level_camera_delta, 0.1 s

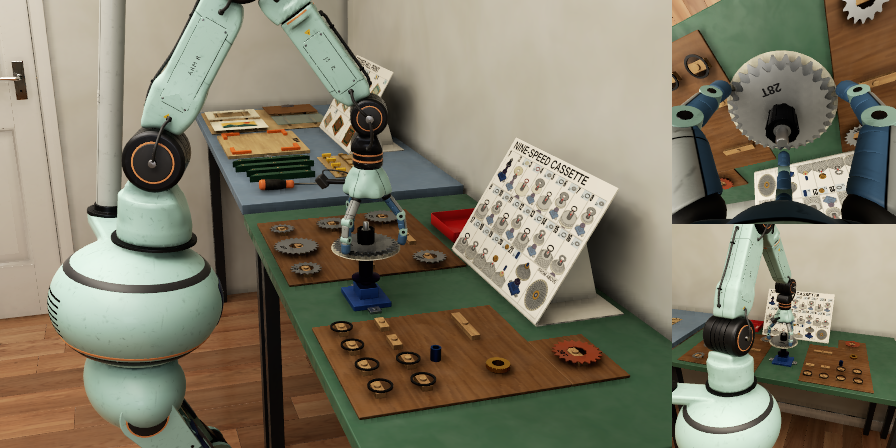R 54 586 1577, -2 100 0, 57 1 82, 126, tips 0 -71 147, 61 35 147, -62 36 147. Base. Camera 718, 0 33 94, 100 1 0

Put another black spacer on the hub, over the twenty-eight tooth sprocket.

R500485500500500499499t500503500i498499500m502499500
